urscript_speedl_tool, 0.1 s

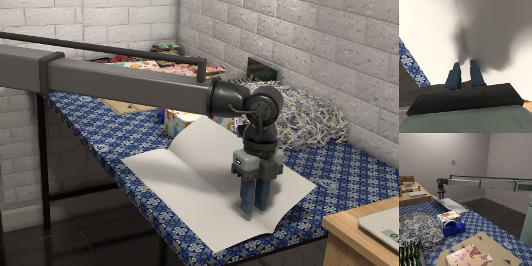R 144 555 992, 0 100 0, 88 0 48, 24. Camera 597, 2 37 93, 100 -6 0

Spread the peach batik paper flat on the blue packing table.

speedl(in_tool([-0.025, 0.001, 0.095, 0.00, 0.00, 0.00]), a=5)
rq_move(190)
